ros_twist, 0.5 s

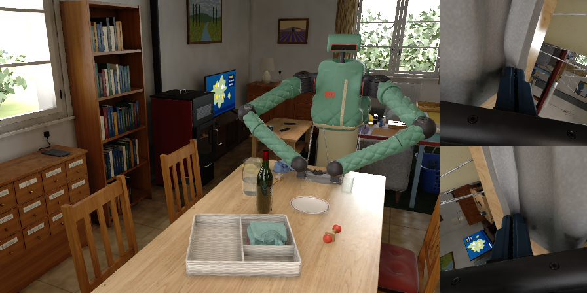R 601 -88 22, -86 -3 -50, 50 3 -86, 2. L 593 97 24, -86 -4 -50, -50 -2 86, 2. Base. Camera 2655 321 811, -87 -40 -30, -42 91 0

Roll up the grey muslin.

right_twist: {linear: {x: -0.027, y: -0.003, z: -0.001}, angular: {x: 0.00, y: 0.00, z: 0.00}}
right_gripper: {position: 0.005}
left_twist: {linear: {x: -0.030, y: -0.002, z: -0.002}, angular: {x: 0.00, y: 0.00, z: 0.00}}
left_gripper: {position: 0.004}
cmd_vel: {linear: {x: 0.000, y: 0.000}, angular: {z: 0.000}}
